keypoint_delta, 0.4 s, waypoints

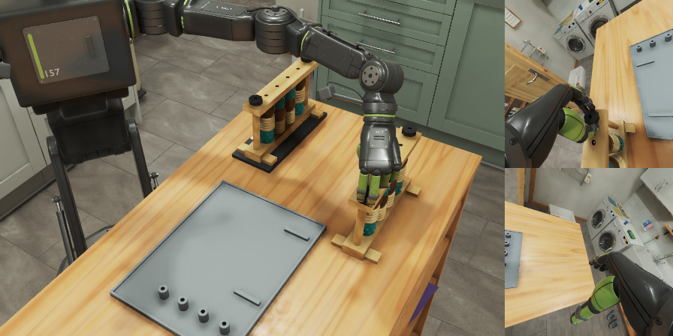R -440 597 609, 0 100 0, 34 0 -94, 96, tips 15 -12 123, 21 106 124, 4 106 125, -13 107 122, -28 104 102. L 207 755 787, 0 100 -1, 10 1 100, 25, tips 15 -26 124, 24 -65 125, 6 -66 125, -10 -43 56, -22 -42 51. Base. Camera 938, -1 66 75, 100 2 0

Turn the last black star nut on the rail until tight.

R500500500 L500500499484500511515500491t500507500i500493500m500492500r500500501l500500500 B500500500
